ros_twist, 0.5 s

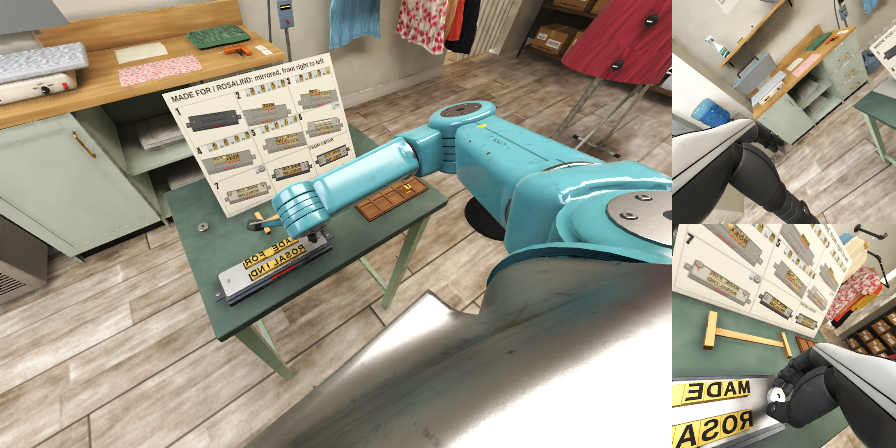R 425 -224 42, 0 0 -100, 67 -74 0, 18, tips 15 30 125, 24 63 126, 6 63 125. L 504 353 420, 0 0 -100, -100 0 0, 96, tips 15 12 123, 21 -106 124, 4 -106 125. Base. Head -38 52. Camera 119 -46 520, 49 -38 -79, -61 -79 0

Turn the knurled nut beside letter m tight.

right_twist: {linear: {x: 0.002, y: 0.001, z: 0.000}, angular: {x: 0.00, y: 0.00, z: 1.88}}
right_gripper: {position: 0.028}
right_thumb: {thumb_x: -0.002, thumb_y: -0.023, thumb_z: 0.003}
right_index: {index_x: 0.001, index_y: 0.020, index_z: 0.002}
right_middle: {middle_x: 0.000, middle_y: 0.017, middle_z: 0.002}
left_twist: {linear: {x: 0.000, y: 0.000, z: 0.000}, angular: {x: 0.00, y: 0.00, z: 0.00}}
left_gripper: {position: 0.096}
left_thumb: {thumb_x: 0.000, thumb_y: 0.000, thumb_z: 0.000}
left_index: {index_x: 0.000, index_y: 0.000, index_z: 0.000}
left_middle: {middle_x: 0.000, middle_y: 0.000, middle_z: 0.000}
cmd_vel: {linear: {x: 0.000, y: 0.000}, angular: {z: 0.000}}
head: {pan: 0.00, tilt: 0.00}
